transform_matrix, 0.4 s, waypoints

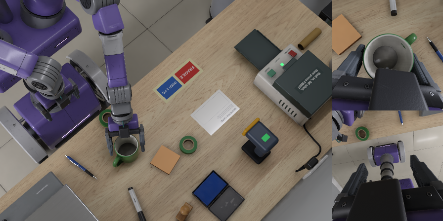R 422 -81 273, 0 0 -100, 0 -100 0, 94. L 601 1 60, 48 -35 -81, -59 -81 0, 94. Camera 980 -215 1578, -24 25 -94, 69 73 2
right matrix: 1.000 0.000 0.000 0.422 0.000 -1.000 0.000 -0.081 0.000 0.000 -1.000 0.273; gripper: 0.094
left matrix: 0.655 -0.587 0.476 0.601 -0.474 -0.810 -0.346 0.001 0.588 0.001 -0.809 0.060; gripper: 0.094

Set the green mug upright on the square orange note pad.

right matrix: 1.000 0.000 -0.001 0.422 0.000 -1.000 0.000 -0.081 -0.001 0.000 -1.000 0.273
left matrix: 0.654 -0.589 0.475 0.605 -0.477 -0.808 -0.345 -0.002 0.587 -0.001 -0.810 0.057
